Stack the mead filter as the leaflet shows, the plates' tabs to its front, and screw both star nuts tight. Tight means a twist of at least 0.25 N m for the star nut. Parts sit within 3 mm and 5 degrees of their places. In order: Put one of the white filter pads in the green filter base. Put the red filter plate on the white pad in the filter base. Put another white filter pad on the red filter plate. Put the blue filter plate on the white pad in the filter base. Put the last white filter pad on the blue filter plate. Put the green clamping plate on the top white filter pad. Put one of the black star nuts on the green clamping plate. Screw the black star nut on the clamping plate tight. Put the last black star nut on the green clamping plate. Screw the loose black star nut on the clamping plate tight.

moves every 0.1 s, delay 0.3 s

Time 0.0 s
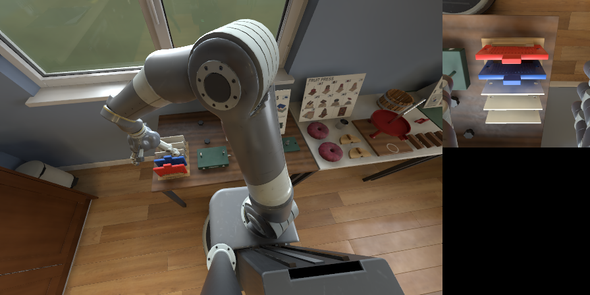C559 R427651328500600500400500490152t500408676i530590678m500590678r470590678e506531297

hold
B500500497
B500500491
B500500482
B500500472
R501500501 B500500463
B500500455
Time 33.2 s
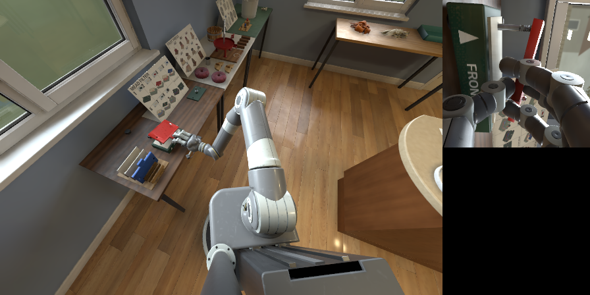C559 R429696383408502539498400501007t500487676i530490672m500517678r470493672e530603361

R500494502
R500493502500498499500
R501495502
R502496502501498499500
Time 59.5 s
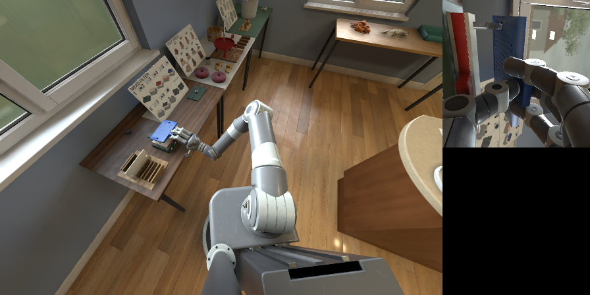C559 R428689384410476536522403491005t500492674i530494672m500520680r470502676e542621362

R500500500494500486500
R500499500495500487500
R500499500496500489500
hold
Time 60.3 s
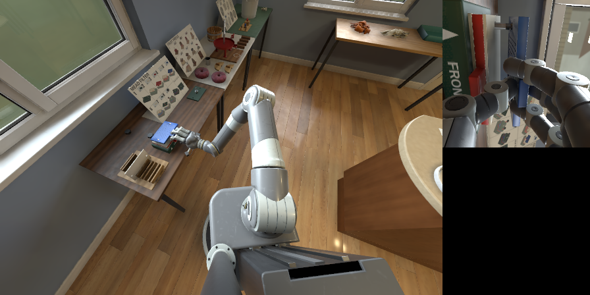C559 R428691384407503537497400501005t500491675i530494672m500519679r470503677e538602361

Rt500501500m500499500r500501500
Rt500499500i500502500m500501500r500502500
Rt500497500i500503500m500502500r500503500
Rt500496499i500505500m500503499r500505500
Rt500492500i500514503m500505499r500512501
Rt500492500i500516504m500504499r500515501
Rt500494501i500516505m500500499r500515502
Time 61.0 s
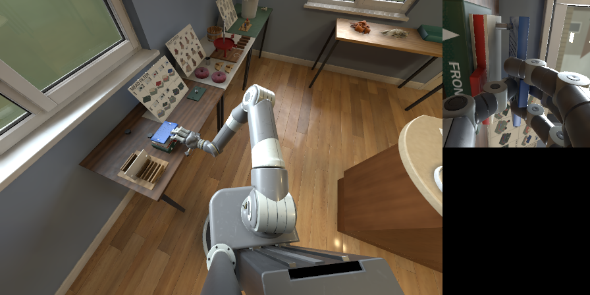C559 R428691384407503537497400502010t500489675i530495672m500522680r470504676e538601361

Ri500511504m500496500r500508502
Rt500498501m500493500r500501501
R501501500500500499500m500493500r500497500
R502501499500500498500i500502501
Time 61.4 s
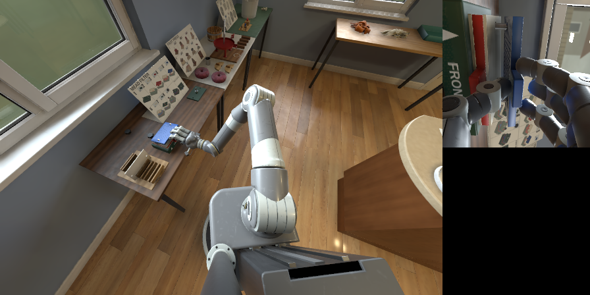C559 R428691384407503537497400501021t500482675i530510675m500526678r470517677e537601361

R504502498499500497500t500499500
R507503497498500496500
R509503497498500495500
R510504496498500496500
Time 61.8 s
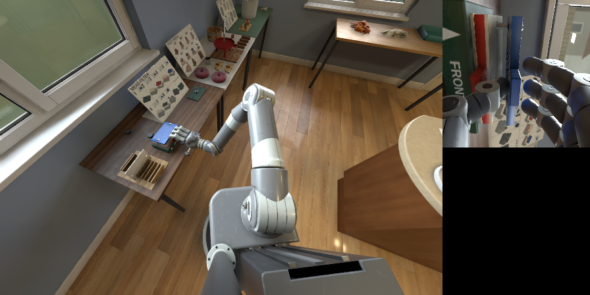C559 R428691384407505537495400502015t500480676i530516678m500518678r470518678e537600361

R510504496499500497500
R510502497t500501499
R508501497
R506500497
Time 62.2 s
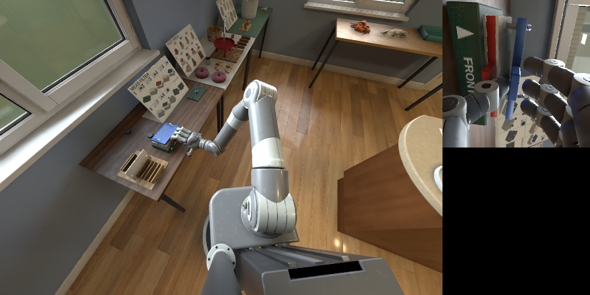C559 R432693382408512537489401505015t500479676i530517678m500518678r470518678e538595360

R504500498
hold
hold
hold
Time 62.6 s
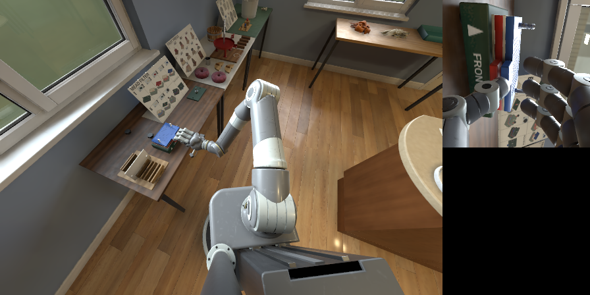C559 R436694381408514537487401505014t500480675i530517678m500518678r470518678e540594360

R499495499499500498500t500499501i500502500m500501500r500501500
R497490498498500495500e490476493
R492485495497499492500e483463488
R488483492495500489500
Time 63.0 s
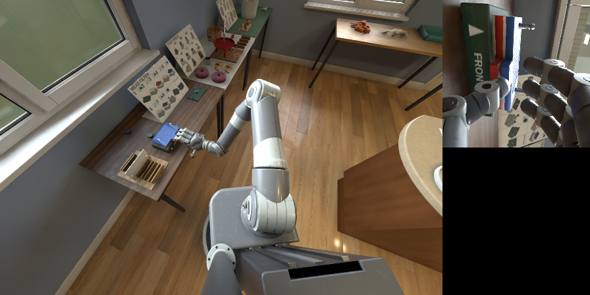C559 R436694381408514537487401505014t500480675i530517678m500518678r470518678e540594359

R482483487494500486500
R477485483494500483500
R474487481493500482500
R474487480493500482500
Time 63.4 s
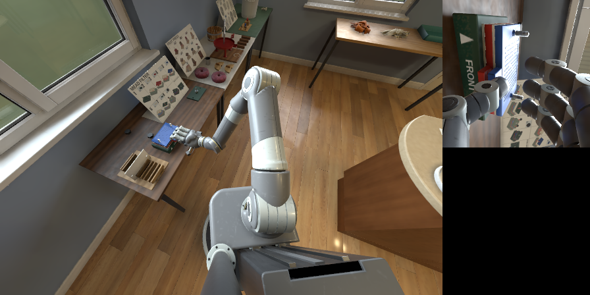C559 R432688378411529535473404511016t500479676i530519678m500518678r470518678e534579354

R474488481493500482500
R473488482493500482500
R473488481493500482500
R473488480493500482500
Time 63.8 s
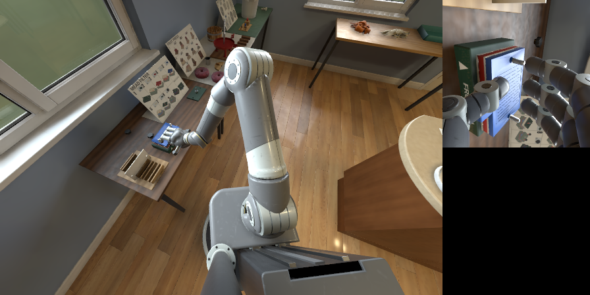C559 R421682369422554530449416520016t500479676i530519678m500519678r470518678e519558340

R472489479493500482500
R470490476494500483500
R468492471494500484500
R466493468495500485500
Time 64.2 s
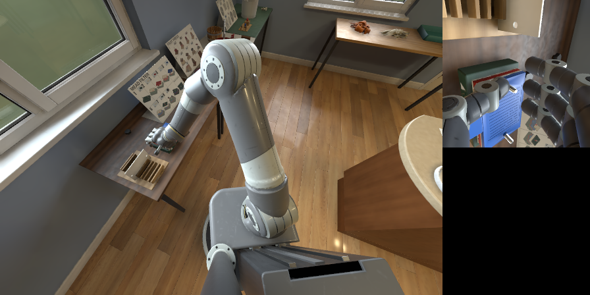C559 R409678361439576523429435528016t500479676i530519678m500519678r470519678e506546324

R464494465495500486500
R463495463495500486500
R466498464495500486500
R469501467495500486500
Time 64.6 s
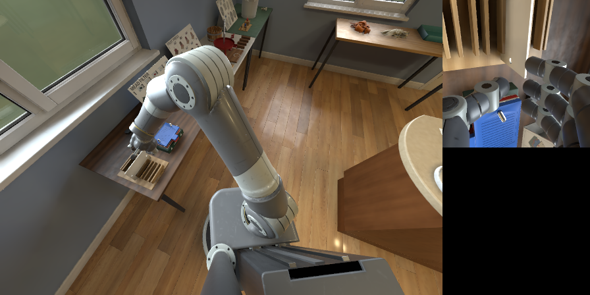C559 R395675347458590516416456532016t500479676i530519678m500519678r470519678e492544310

R475505475496500488500
R482508484496500490500
R491508491497500492500
R497507497498500495500
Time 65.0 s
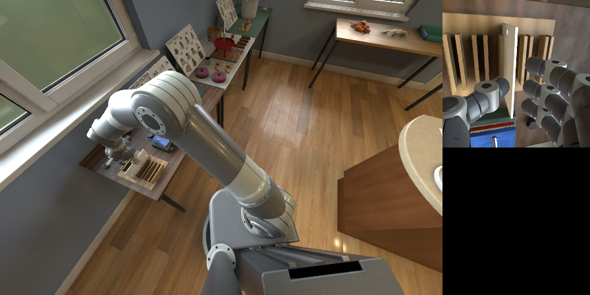C559 R381674332478597508409477534016t500479676i530519678m500519678r470519678e477552302

hold
R501501500
R501500500500500500500
hold
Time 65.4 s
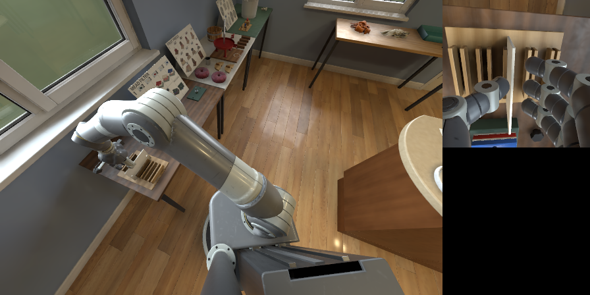C559 R377678328489599504407488535016t500479676i530519678m500519678r470519678e468560301

R500500500
R500500500
R500503500
R500508500
R500515500
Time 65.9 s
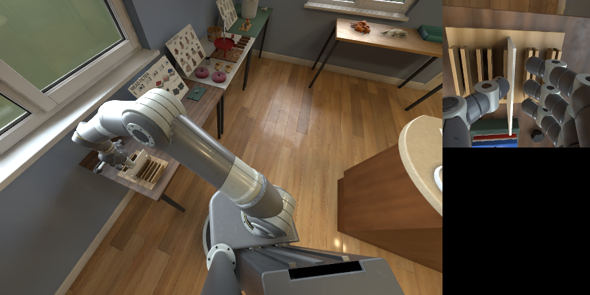C559 R377678328489599504407488535016t500479676i530519678m500519678r470519678e468560301

R501518500
R501516501500501500500
R501510501
R500505500
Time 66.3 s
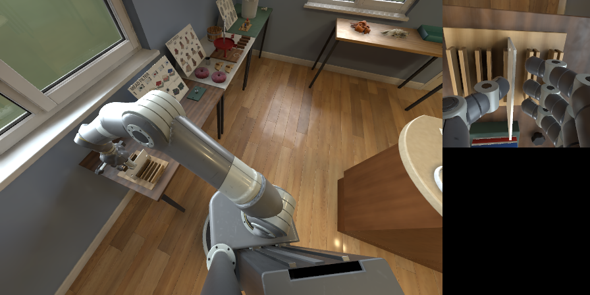C559 R377681328489599504407488535016t500479676i530519678m500519678r470519678e467562302

hold
hold
hold
Rt500506500i500494500m500495500r500495500
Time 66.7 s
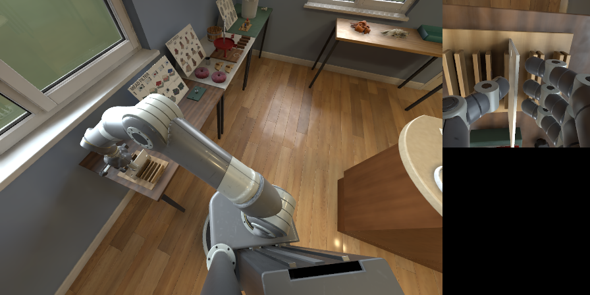C559 R377687328489599504408488536016t500479676i530519678m500519678r470519678e465565302

hold
Rt500506500m500495500r500495500
Rt500506500i500494500m500495500r500495500
Rt500506500i500494500m500495500r500495500
Rt500506500i500494500m500495500r500495500
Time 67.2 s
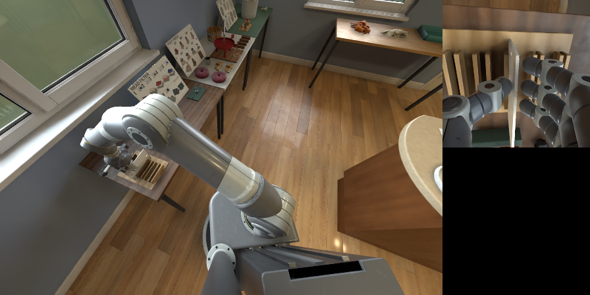C559 R377687328489599504408488536008t500483676i530514678m500515678r470515678e465565302

R501497500t500502499i500498499m500498500r500499500
R501491500t500511495i500494497m500495498r500495498
R500481500t500521489i500489495m500490495r500490495
R500470501t500528484i500485493m500486493r500485493
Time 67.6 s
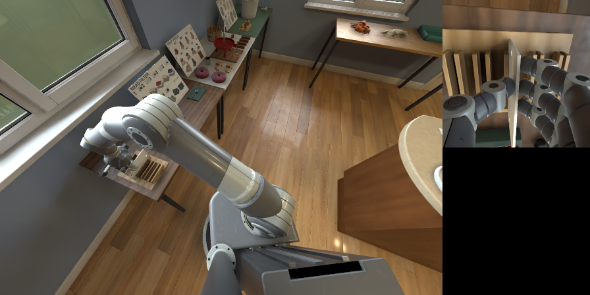C559 R377686328489599504408488536001t500487677i530510679m500511679r470511679e465565302

R504465506501500502500
R509466513502500504500i500485493m500486494
R515473522502500507500
R521484532503500510500
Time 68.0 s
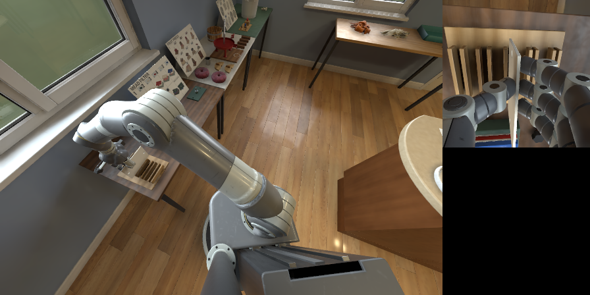C559 R378676329488599505408487536000t500489676i530510678m500510678r470510678e468561301

R527493540505500512500
R529498543505500513500
R530500544505500514500
R530501544506500514500
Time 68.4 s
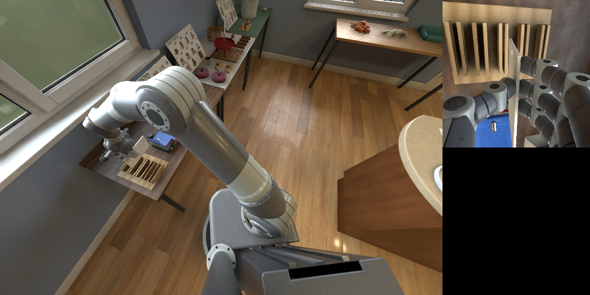C559 R385667341476597509410474535000t500489676i530509678m500510678r470510678e479550303

R528501541505500514500
R524502535505500514500
R523504531505500513500
R521506524505500514500
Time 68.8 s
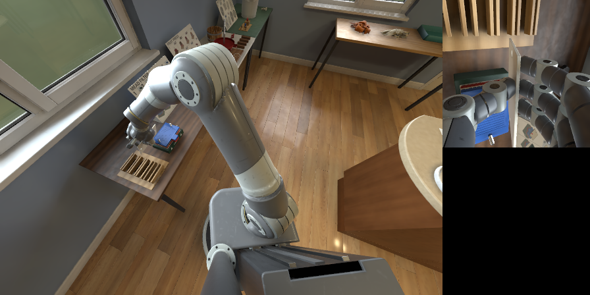C559 R397667360456588517418453532000t500489676i530509678m500510678r470510678e494544311

R519508519506500516500
R517510512507500517500
R513511506507500518500
R512512502507500518500
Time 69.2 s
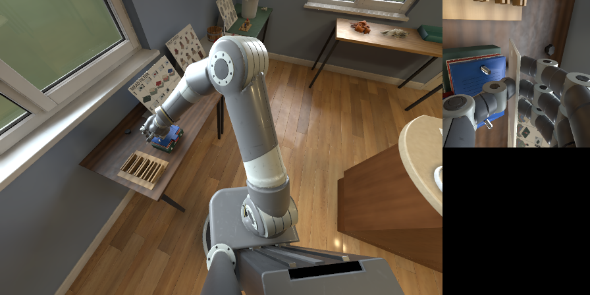C559 R407668373439575524430434527000t500489676i530509678m500510678r470510678e510546325

R512513502506500518500
R512513502506500519500
R512514503507499519500
R511515502507499518500
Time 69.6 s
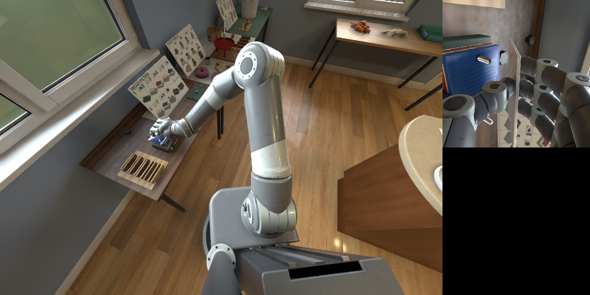C559 R413672376422554532450416519000t500489676i530509678m500510678r470510678e526556340

R509516501507500518500
R507517501506500516500
R505518500505500514500
R503515500504500510500
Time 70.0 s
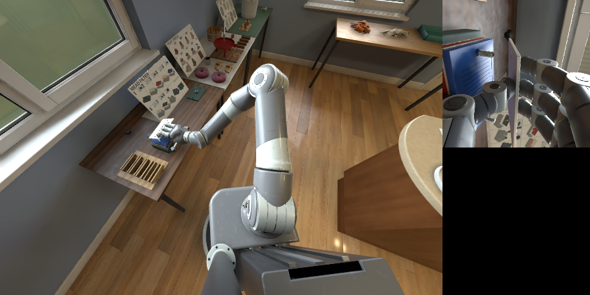C559 R417677378411528536474404510000t500489676i530509678m500510678r470510678e540578354

R501512499502500506500
R500506499501500503500
hold
R500501500
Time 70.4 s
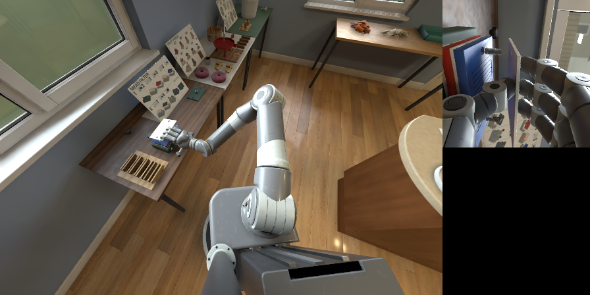C559 R419683378408509538492400503000t500489676i530509678m500510678r470510678e548601360

hold
hold
hold
R500501500
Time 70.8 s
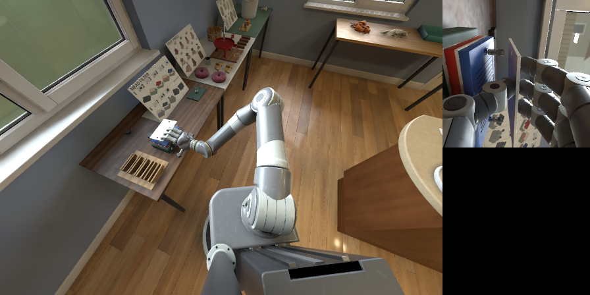C559 R419684378408507538494400503000t500489676i530509678m500510678r470510678e548605361

R500503499
R499506499
R499508499
R500507500499500498500
R500504500498500496500
R500501499498500495500
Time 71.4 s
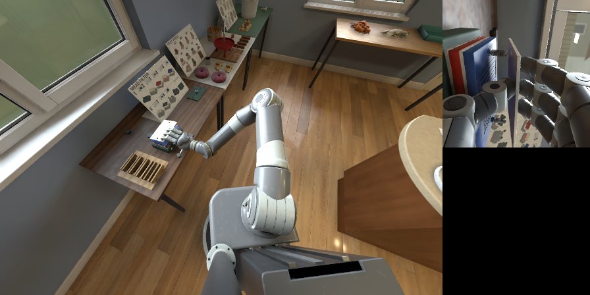C559 R419686378408507538494400503000t500489676i530509678m500510678r470510678e547607361

R500500499498500494500
R500500500
hold
Rt500526486i500486494r500485493
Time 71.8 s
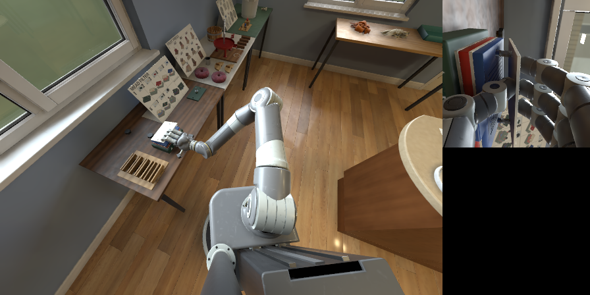C559 R419688378408512537489401505000t500489676i530509678m500510678r470510678e546604361

hold
Rt500520490i500489495m500489495r500489495
Rt500507497i500496499m500496499r500496499
Rt500499500i500501500m500501500r500501500
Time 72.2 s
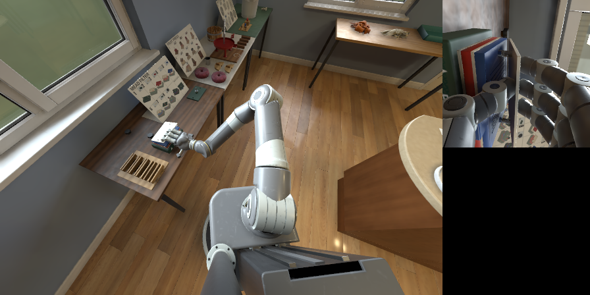C559 R419688378409516537486401506000t500489676i530509678m500510678r470510678e545602361

Rt500498500i500502500m500502500r500502500
Rt500497500i500503500m500503500r500504500
Rt500496500i500504500m500504500r500504500
Rt500495500i500505500m500505500r500505500
Rm500503500r500503500
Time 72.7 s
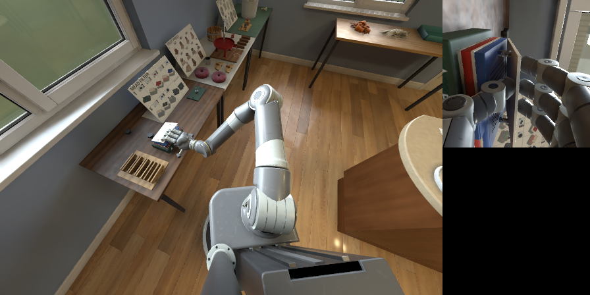C559 R419688378409516537486401506002t500487676i530511679m500512678r470512678e545602361

Ri500502500
hold
hold
R502500499
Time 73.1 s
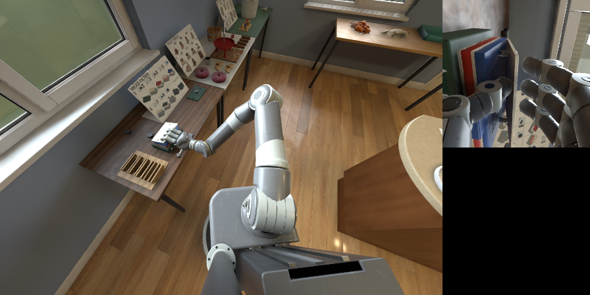C559 R419688378409516537486401506011t500482676i530516678m500516678r470516678e545602361

R505501498
R508502497
R510503496
R511504495
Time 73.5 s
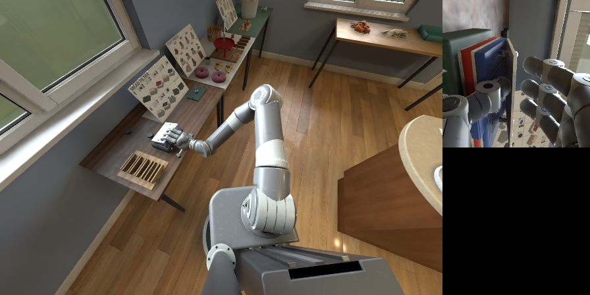C559 R419688377409516537486401506012t500481676i530517678m500516678r470517678e545602361

R510503495
R508501497
R506500498
R503500498
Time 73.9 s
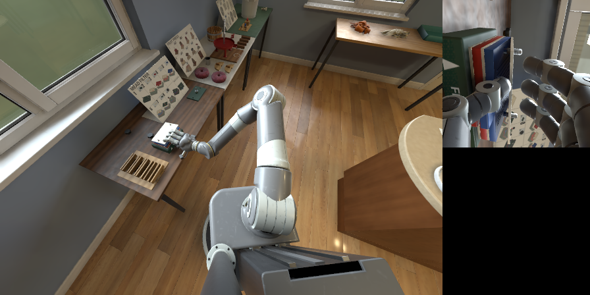C559 R424690376409516537485401506012t500481676i530517678m500516678r470517678e548602361

hold
hold
hold
R498501501
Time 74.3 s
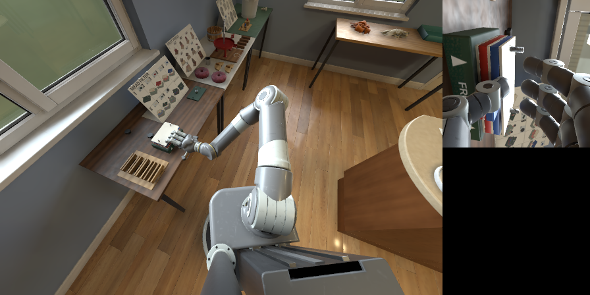C559 R426690375409516537486401506012t500481676i530517678m500516678r470517678e550602360

R495502502
R495502502
R496500501
R498499502
R499499503
